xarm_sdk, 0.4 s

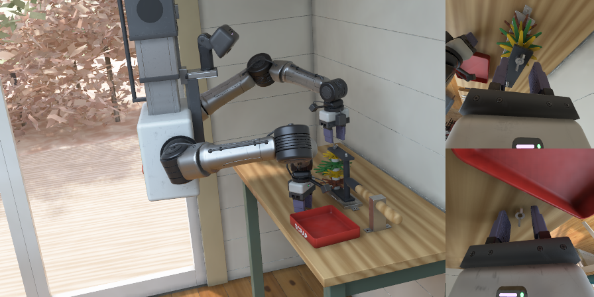R 435 -129 24, 0 0 -100, -64 -77 0, 40. L 586 -1 217, 0 0 -100, 93 38 0, 40. Base. Camera 112 -1828 868, 4 94 -33, 99 -7 -10
right.set_servo_cartesian([435.4, -129.1, 23.5, 180.0, 0.2, -40.0])
right.set_gripper_position(362)
left.set_servo_cartesian([586.2, -0.7, 217.5, -179.9, -0.2, 112.1])
left.set_gripper_position(364)
base.move(0.0, 0.0, 0.0)

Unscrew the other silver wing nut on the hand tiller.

right.set_servo_cartesian([435.5, -129.3, 66.1, 180.0, 0.2, -40.0])
left.set_servo_cartesian([586.1, -0.9, 192.0, -180.1, 0.3, 111.1])
base.move(0.1, 0.0, 0.0)
